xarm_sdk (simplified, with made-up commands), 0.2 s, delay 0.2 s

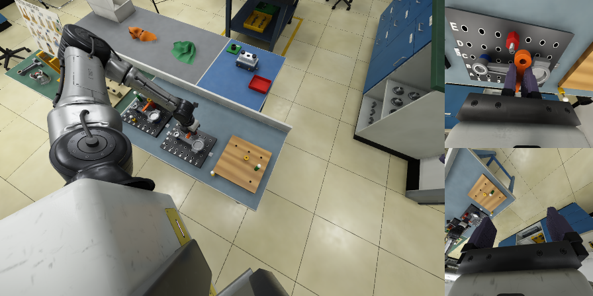R 554 -145 565, 0 0 -100, 0 -100 0, 94. L 252 446 94, 0 0 -100, 48 -88 0, 13. Base. Head 57 69. Camera 190 47 794, 19 30 -93, 84 -54 0
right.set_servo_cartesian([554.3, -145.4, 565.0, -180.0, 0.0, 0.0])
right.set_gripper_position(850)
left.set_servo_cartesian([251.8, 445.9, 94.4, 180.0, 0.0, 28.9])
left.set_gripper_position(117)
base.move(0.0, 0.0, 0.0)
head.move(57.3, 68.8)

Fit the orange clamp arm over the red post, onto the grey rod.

right.set_servo_cartesian([554.6, -145.6, 565.2, -180.0, 0.0, 0.0])
left.set_servo_cartesian([242.7, 461.8, 87.0, 179.9, -0.1, 29.5])
left.set_gripper_position(0)
head.move(57.2, 68.8)
